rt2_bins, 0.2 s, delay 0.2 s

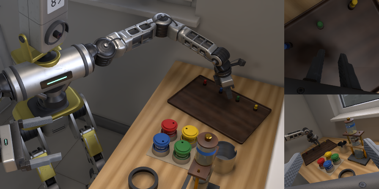R 433 -141 390, 23 97 -7, 96 -24 -14, 110. L 343 667 82, 18 28 -94, 85 -53 0, 26. Base. Camera 1036 -279 1025, -62 43 -65, 57 82 0

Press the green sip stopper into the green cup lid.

0 128 128 128 128 128 128 0 128 145 125 128 128 129 196 128 128 128
